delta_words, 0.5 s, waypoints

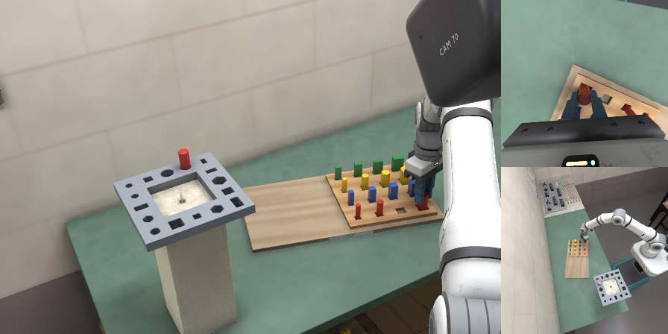R 360 901 1152, 0 100 0, -77 0 -64, 23. Camera 1738, -4 56 83, 100 7 0

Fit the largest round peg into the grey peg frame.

R up 24 close 9
